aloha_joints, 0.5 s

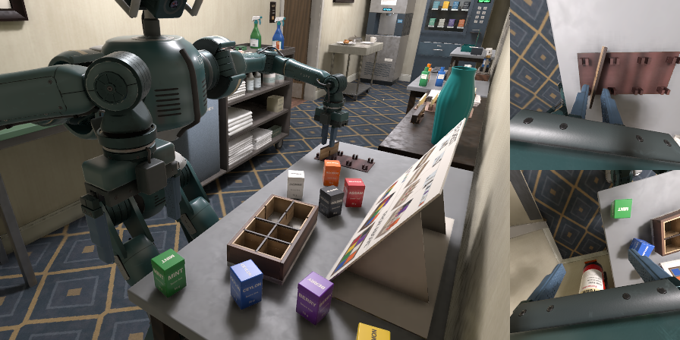R joints 125 76 -111 113 -78 99 -144, 382 -367 220, 1 0 -100, 0 100 0, 110. L joints 113 98 -121 108 -95 83 87, 323 499 62, 0 -1 -100, 97 -24 0, 22. Torso joints 355. Base. Camera 732 -622 516, -48 76 -44, 84 55 2
[1.966, 1.716, -2.113, 1.888, -1.665, 1.447, 1.525, 0.20, 2.177, 1.330, -1.931, 1.970, -1.358, 1.723, -2.512, 1.00, 0.355, 0.000, 0.000, 0.000]

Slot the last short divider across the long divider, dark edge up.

[1.923, 1.697, -2.152, 1.874, -1.681, 1.366, 1.539, 0.00, 2.176, 1.329, -1.931, 1.970, -1.358, 1.723, -2.511, 1.00, 0.355, 0.000, 0.000, 0.000]
